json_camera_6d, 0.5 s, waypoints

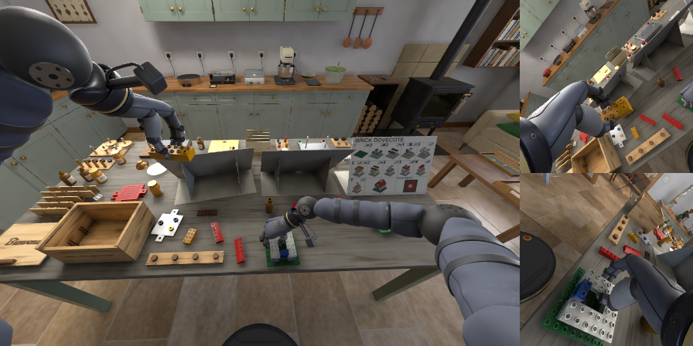R 53 275 670, -1 75 66, -99 6 -8, 25, tips 15 26 124, 23 66 125, 6 66 125, -10 42 56, -22 42 51. L -202 -57 394, 0 73 68, -14 68 -72, 25, tips 15 -26 125, 24 -66 124, 7 -66 125, -10 -43 56, -22 -42 51. Base. Head 0 43. Camera 711, 0 -73 -68
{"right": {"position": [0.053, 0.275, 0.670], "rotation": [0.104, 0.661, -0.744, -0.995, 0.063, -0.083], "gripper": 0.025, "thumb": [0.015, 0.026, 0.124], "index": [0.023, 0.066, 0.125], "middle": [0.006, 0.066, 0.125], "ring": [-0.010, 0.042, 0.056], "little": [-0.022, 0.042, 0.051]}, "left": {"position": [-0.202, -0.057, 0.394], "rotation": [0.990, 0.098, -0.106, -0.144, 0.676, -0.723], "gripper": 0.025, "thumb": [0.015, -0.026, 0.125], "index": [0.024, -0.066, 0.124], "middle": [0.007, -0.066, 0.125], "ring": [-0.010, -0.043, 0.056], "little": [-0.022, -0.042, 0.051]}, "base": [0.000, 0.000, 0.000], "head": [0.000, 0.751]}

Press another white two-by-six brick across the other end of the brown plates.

{"right": {"position": [0.054, 0.289, 0.683], "rotation": [0.106, 0.657, -0.747, -0.994, 0.065, -0.083], "gripper": 0.010, "thumb": [0.019, 0.060, 0.110], "index": [0.022, 0.051, 0.120], "middle": [0.005, 0.049, 0.118], "ring": [-0.010, 0.043, 0.056], "little": [-0.021, 0.041, 0.051]}, "left": {"position": [-0.203, -0.057, 0.397], "rotation": [0.990, 0.098, -0.106, -0.144, 0.674, -0.724], "gripper": 0.010, "thumb": [0.020, -0.061, 0.111], "index": [0.021, -0.049, 0.118], "middle": [0.006, -0.050, 0.118], "ring": [-0.010, -0.043, 0.056], "little": [-0.022, -0.042, 0.051]}, "base": [0.000, 0.000, 0.000], "head": [0.002, 0.751]}
